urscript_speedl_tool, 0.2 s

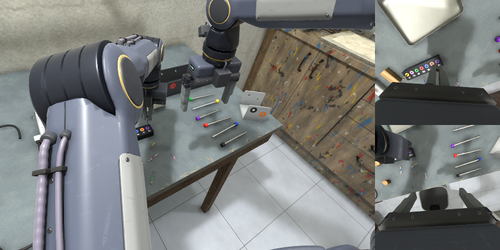R 93 332 409, 0 100 0, 92 0 39, 110. L -65 474 480, 0 100 0, 100 0 1, 6. Camera 554, 10 72 69, 99 -14 0

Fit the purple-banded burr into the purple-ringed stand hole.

speedl(in_tool([0.000, 0.000, 0.000, 0.00, 0.00, 0.00]), a=5) # right
rq_move(0) # right
speedl(in_tool([0.001, 0.003, 0.009, 0.00, 0.00, 0.00]), a=5) # left
rq_move(255) # left
